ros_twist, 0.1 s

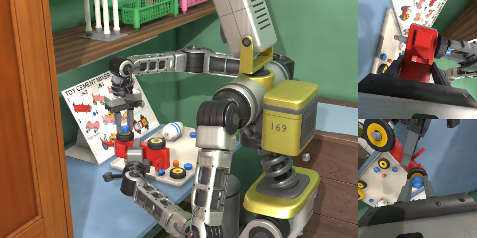R 455 81 222, 1 -1 -100, 44 90 -1, 30. L 403 87 149, 50 -87 0, -1 -1 100, 70. Base. Camera -505 1361 913, 47 -79 -38, -86 -50 -1

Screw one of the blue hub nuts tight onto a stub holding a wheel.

right_twist: {linear: {x: 0.000, y: 0.001, z: 0.000}, angular: {x: -0.04, y: -0.04, z: -1.99}}
right_gripper: {position: 0.025}
left_twist: {linear: {x: 0.000, y: 0.000, z: 0.000}, angular: {x: 0.00, y: 0.00, z: 0.00}}
left_gripper: {position: 0.060}
cmd_vel: {linear: {x: 0.000, y: 0.000}, angular: {z: 0.00}}
